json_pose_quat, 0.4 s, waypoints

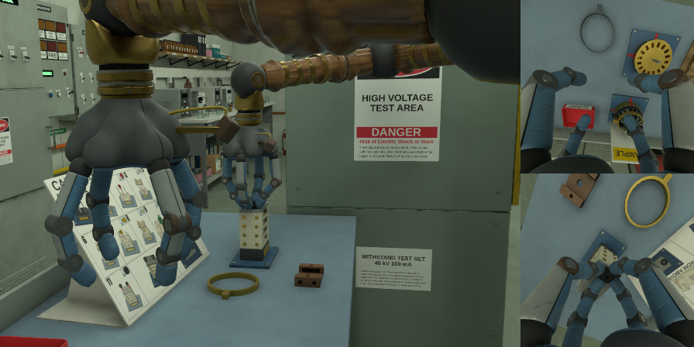R 713 -114 993, 0 0 -100, 100 9 0, 21, tips 0 -20 177, 20 -1 177, 0 20 177, -20 -1 177. L 539 541 1078, 0 0 -100, -93 37 0, 99, tips 0 59 179, 60 0 179, 0 -59 179, -59 0 179. Camera 155 1022 1274, 42 -89 -17, -91 -42 -2
{"right": {"position": [0.713, -0.114, 0.993], "rotation": [0.002, 0.674, 0.739, -0.001], "gripper": 0.021, "thumb": [0.000, -0.020, 0.177], "index": [0.020, -0.001, 0.177], "middle": [0.000, 0.020, 0.177], "ring": [-0.020, -0.001, 0.177]}, "left": {"position": [0.539, 0.541, 1.078], "rotation": [0.001, 0.559, -0.829, 0.000], "gripper": 0.099, "thumb": [0.000, 0.059, 0.179], "index": [0.060, 0.000, 0.179], "middle": [0.000, -0.059, 0.179], "ring": [-0.059, 0.000, 0.179]}}

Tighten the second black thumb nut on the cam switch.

{"right": {"position": [0.714, -0.113, 0.995], "rotation": [0.000, 0.906, 0.424, 0.000], "gripper": 0.006, "thumb": [0.000, -0.010, 0.172], "index": [0.003, 0.002, 0.168], "middle": [0.000, 0.004, 0.168], "ring": [-0.006, -0.001, 0.169]}, "left": {"position": [0.539, 0.540, 1.079], "rotation": [0.004, 0.559, -0.829, 0.001], "middle": [0.000, -0.060, 0.179], "ring": [-0.060, 0.000, 0.179]}}
